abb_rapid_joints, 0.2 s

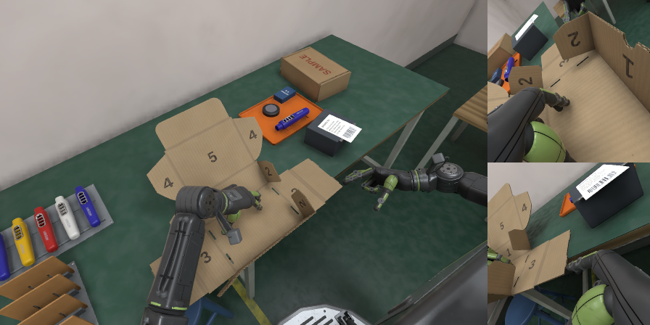R joints -27 51 2 100 129 -42 -11, 344 -261 760, -1 95 -31, 99 -3 -14, 96, tips 15 -13 123, 23 102 126, 6 106 125, -10 40 66, -21 39 59. L joints 35 30 -42 99 67 -73 -39, 451 75 765, 6 -2 -100, -18 98 -3, 96, tips 15 13 123, 24 -106 124, 7 -106 125, -10 -40 66, -22 -39 59. Torso joints 357. Base. Camera 117 237 1445, 56 -30 -77, -50 -87 -3
T_ROB_R: MoveAbsJ [-26.6,51.0,1.8,100.3,129.4,-41.9,-11.0], vmax, fine, tool0;
T_ROB_R: g_MoveTo 96.0;
T_ROB_R: Set_thumb [14.9,-12.6,122.9];
T_ROB_R: Set_index [23.1,101.8,125.6];
T_ROB_R: Set_middle [6.2,106.1,125.3];
T_ROB_R: Set_ring [-9.8,40.2,66.0];
T_ROB_R: Set_little [-21.3,39.3,59.4];
T_ROB_L: MoveAbsJ [35.0,29.8,-41.5,98.9,66.6,-73.0,-38.8], vmax, fine, tool0;
T_ROB_L: g_MoveTo 96.0;
T_ROB_L: Set_thumb [15.1,12.7,122.5];
T_ROB_L: Set_index [24.0,-105.7,124.3];
T_ROB_L: Set_middle [6.6,-106.0,125.2];
T_ROB_L: Set_ring [-9.6,-40.4,66.3];
T_ROB_L: Set_little [-21.5,-38.7,59.3];
Set_torso [357.2];
Set_base [0.0,0.0,0.0];

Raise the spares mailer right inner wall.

T_ROB_R: MoveAbsJ [-25.0,49.3,-2.6,100.4,128.1,-39.0,-9.6], vmax, fine, tool0;
T_ROB_R: Set_thumb [14.7,-12.6,122.8];
T_ROB_R: Set_index [23.5,105.8,124.0];
T_ROB_R: Set_middle [5.9,106.7,125.3];
T_ROB_R: Set_ring [-9.9,40.4,66.2];
T_ROB_R: Set_little [-21.1,39.4,59.4];
T_ROB_L: MoveAbsJ [35.0,29.7,-42.3,98.5,66.1,-73.6,-38.7], vmax, fine, tool0;
T_ROB_L: Set_thumb [15.2,13.5,122.2];
T_ROB_L: Set_index [24.1,-106.5,123.8];
T_ROB_L: Set_middle [7.6,-105.0,126.2];
T_ROB_L: Set_ring [-9.6,-40.5,66.2];
T_ROB_L: Set_little [-21.4,-38.6,59.2];
